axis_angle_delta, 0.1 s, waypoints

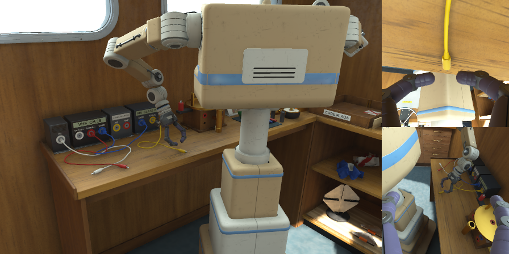R 319 -118 451, -26 86 -44, 93 34 11, 126, tips 0 -74 146, 0 74 147. L 226 248 36, -34 -39 -86, 76 -65 0, 27, tips 0 22 130, 0 -21 130. Base. Camera -967 343 562, 93 -11 -35, -11 -99 2

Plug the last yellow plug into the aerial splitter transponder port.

right position: 0.1 0.0 0.0
left position: 0.0 -0.1 -0.1; rotation: -0.11 -0.88 0.47 0.1; gripper: 2.7; thumb: 0.0 0.0 0.0; index: 0.0 0.0 0.0
base: 0.0 0.0 0.0
